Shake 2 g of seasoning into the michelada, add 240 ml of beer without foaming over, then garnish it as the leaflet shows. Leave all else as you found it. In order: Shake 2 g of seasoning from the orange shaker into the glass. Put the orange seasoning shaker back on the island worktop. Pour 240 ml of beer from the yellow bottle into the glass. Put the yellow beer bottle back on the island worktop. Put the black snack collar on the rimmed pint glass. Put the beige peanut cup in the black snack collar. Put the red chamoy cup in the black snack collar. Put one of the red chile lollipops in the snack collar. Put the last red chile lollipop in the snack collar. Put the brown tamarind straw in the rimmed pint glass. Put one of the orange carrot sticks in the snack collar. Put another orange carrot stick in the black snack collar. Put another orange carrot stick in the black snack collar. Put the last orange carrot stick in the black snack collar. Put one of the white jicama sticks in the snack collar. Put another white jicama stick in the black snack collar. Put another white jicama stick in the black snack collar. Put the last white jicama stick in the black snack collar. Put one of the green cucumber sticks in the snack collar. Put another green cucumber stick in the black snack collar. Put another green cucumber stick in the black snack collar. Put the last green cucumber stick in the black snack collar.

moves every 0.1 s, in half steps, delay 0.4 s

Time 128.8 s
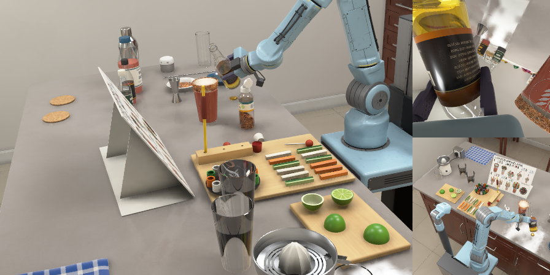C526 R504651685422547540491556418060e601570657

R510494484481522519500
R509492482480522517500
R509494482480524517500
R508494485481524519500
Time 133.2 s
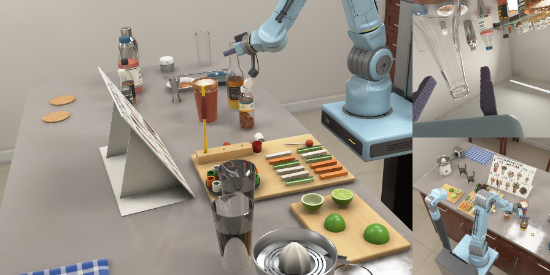C526 R508626675427538557439501421072e595543649

R472466507485502479500
R471472501484500477500
R472476499482500478500e502498521
R473478496483502480491e493500522
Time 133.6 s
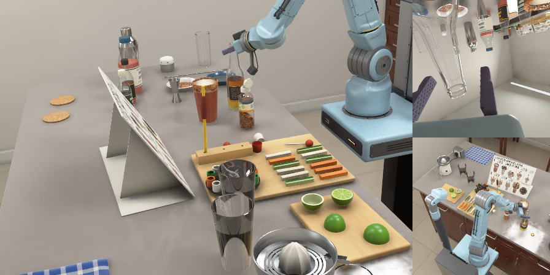C526 R505622676431547555438501422068e597542651

R471490488482502478500e479506515
R468502474478502475500e466510513
R468508469475502473491e458512515
R471516461472504467500e446518514
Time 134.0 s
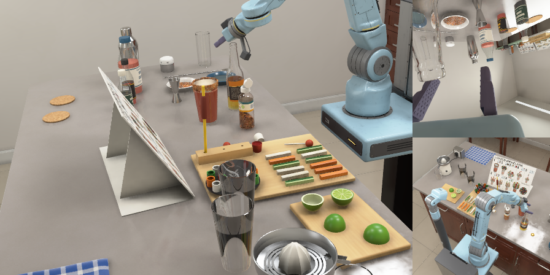C526 R499617676441564549437501422057e598541655

R472526449466504461495
R473532444464504460500
R479530446464504460500
R481530445466504459500
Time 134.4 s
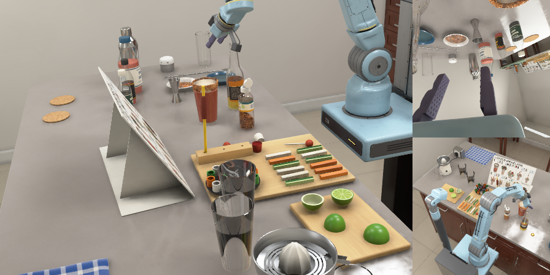C526 R492620668459584535435500424046e589544658

R481528449466504461500
R485522463474502471500
R492514475483502480500
R498506488
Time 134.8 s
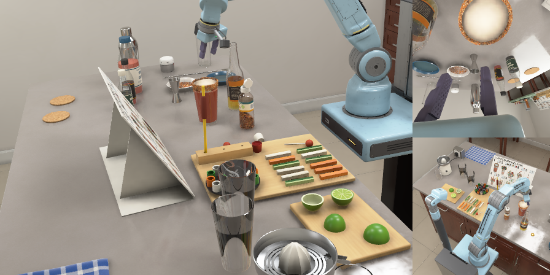C526 R487626656487599511432499426045e573552660

R500504496498500496500
hold
hold
hold
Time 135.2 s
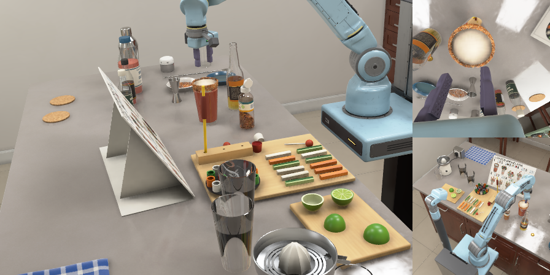C526 R485628651500600500431500428045e564558662

hold
hold
hold
R505502479500496500500
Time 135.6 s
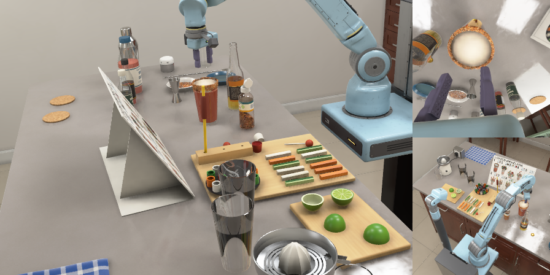C526 R486628651500600500431500427045e563558662

R511504452498492501500
R516508422498488501500
R519510405498486501500
R520512395498484501500
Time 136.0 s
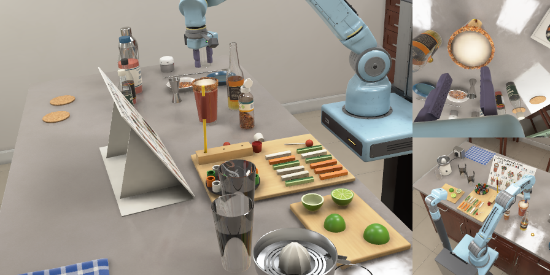C526 R486629648500600500433500426045e564558661

R521512392498484501500
R521512392499484503500
R522512394499484503500
R525512395496484502500
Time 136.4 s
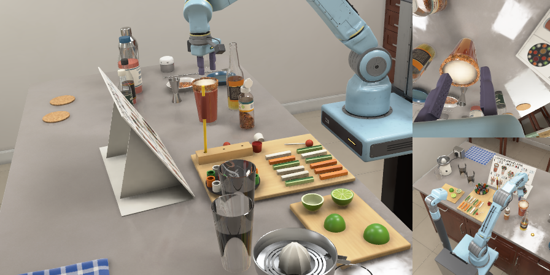C526 R490630630499600498440498420045e564558654

R527512396496484502500
R532514396499484503500
R536516400499482503500e500510462
R546522406497480504500e505506466
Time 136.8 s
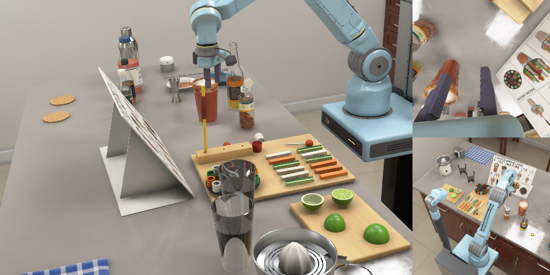C526 R494633608498600497450497413045e564559645

R552526413499480503500e509508464
R536528407500480500500
R508530402501480497500
R489532400501480497500
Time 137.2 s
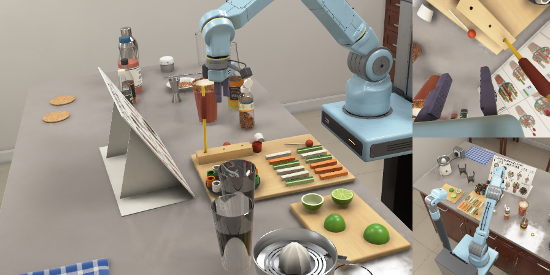C526 R502637586496600496462495408045e565562636

R489530395502482499500
R492530396504482498500
R494534402504482498500
R498540409503482501500
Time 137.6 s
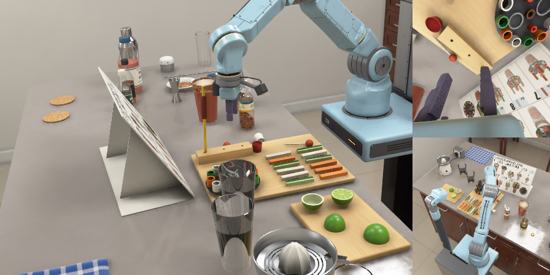C526 R505643565498600496477496403045e561571623

R501544419503484501500
R501546441502486499500
R499546467502492499500
R498528488500496500500
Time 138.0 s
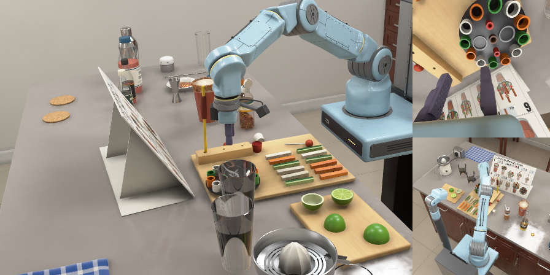C526 R504650544499600498490498401045e557590605

R502512495
hold
hold
R498516501
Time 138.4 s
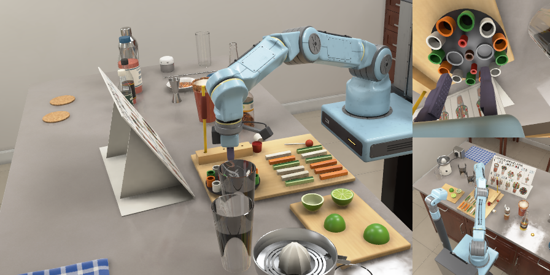C526 R504659535500600500497500400045e556603597

R499534503
R499544503
R499542503
R500536500
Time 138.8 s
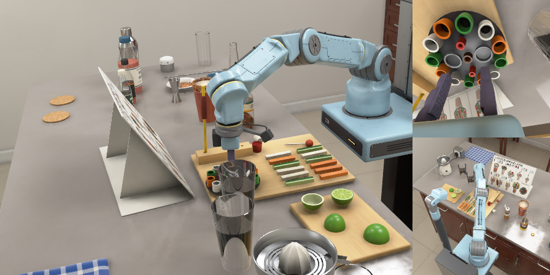C526 R504660535500600499497499400045e556603597

R500526500501500502490
R499516503
R500506504500500500483
R498502505
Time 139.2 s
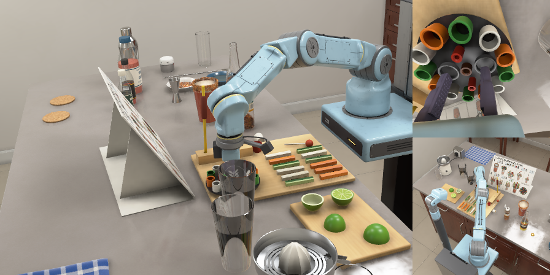C526 R504669535500600499497499400045e555605597

R499502507
R499502507
hold
hold
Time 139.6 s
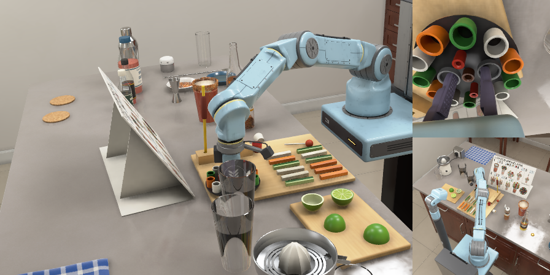C526 R504671536500600500497500400036e555605597

hold
R499480503
R500456509500504500500
R505436531497516499500
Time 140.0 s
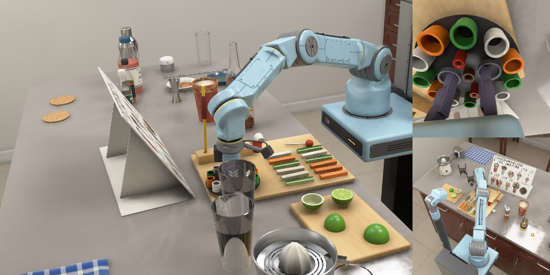C526 R504671537500600500497500400035e555604598

R510436558496528500500
R511442582496532500500e507396580
R515454594496532497500e510404585
R513464599496530497500
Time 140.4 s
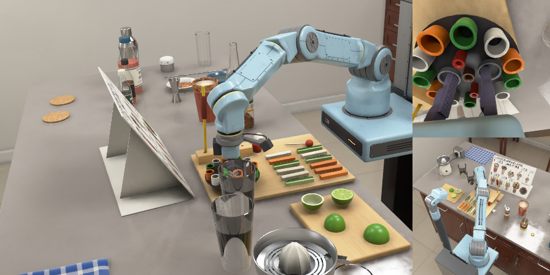C526 R504663539500600499492499400035e556598601

R514468601496530497500
R510470603497530499500
R503472602499530498500
R494472602499528498500
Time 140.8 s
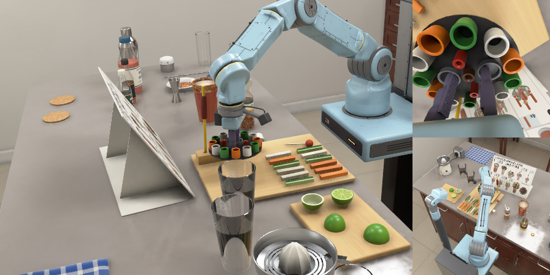C526 R508652562499600495466496406035e559576618

R485470602499528498500
R477470600501530497500
R471472601501530497500
R466474596501528497500
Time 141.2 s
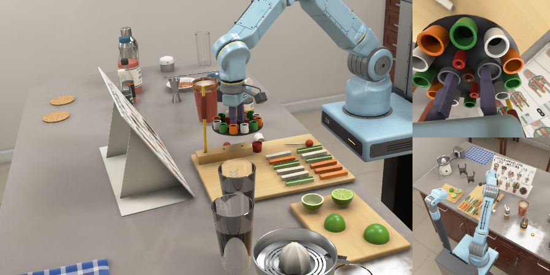C526 R508647581499600494448494415035e564563632

R463472598502528499500
R463470598502528499500
R464472597504528498500
R464472597504530498500e495498539
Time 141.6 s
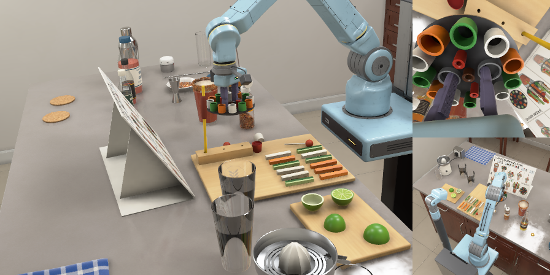C526 R502640605499600495429496430035e567558643

R463472598502530499500
R464476600502530499500
R465482599504530498500
R468494595504532498500
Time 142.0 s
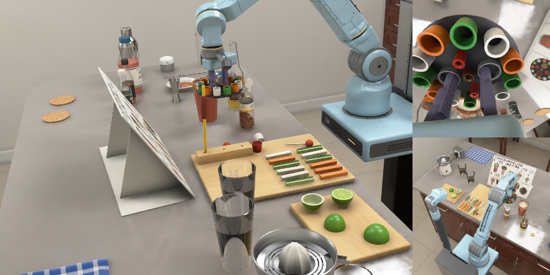C526 R494634626499600497415498447035e567556651

R471506587504532500500
R481520559503526501500
R491528530502516499500
R497520511
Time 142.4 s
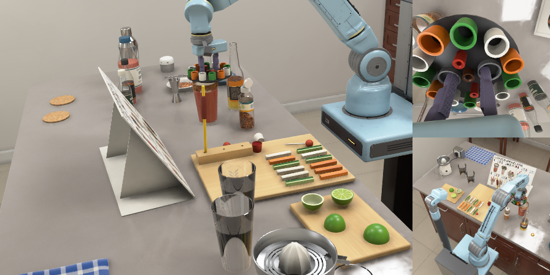C526 R487631647500600499405499468035e565557657

R499508503500502500500
hold
hold
R499508498
